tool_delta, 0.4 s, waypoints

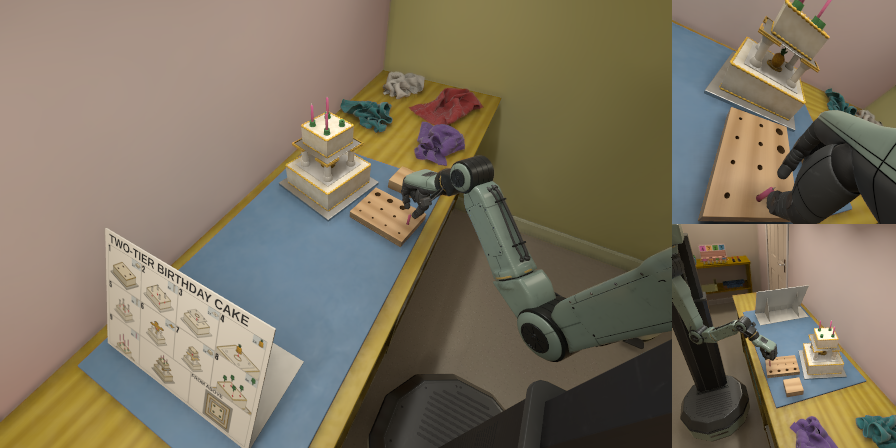R 219 684 654, -2 100 4, -43 -4 90, 8, tips 20 37 149, 21 76 150, 8 52 90, -13 49 80. Base. Camera 790, 0 75 66, 100 1 0

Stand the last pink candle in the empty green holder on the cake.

R501499538500500500501t500500500i500500500m500500500r500500500 B500500500
